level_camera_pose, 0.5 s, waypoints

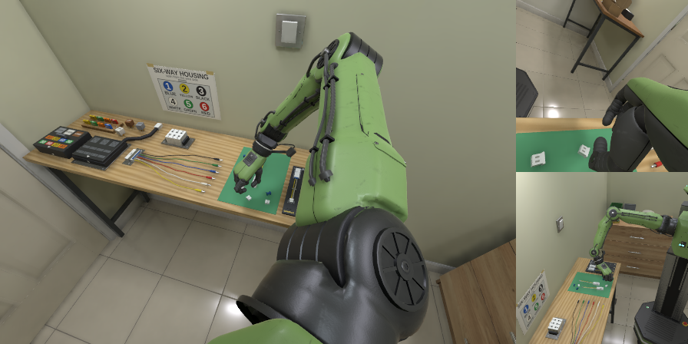R -32 583 445, -5 100 -4, -78 -7 -63, 10, tips 17 29 107, 17 65 108, 6 43 74, -10 40 66. Head -55 48. Camera 1446, 0 74 67, 100 0 0
R492646361495600496422493437010t500500500i500500500m500500500r500500500 E500500

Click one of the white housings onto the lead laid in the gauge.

R492650361494600495423492437010
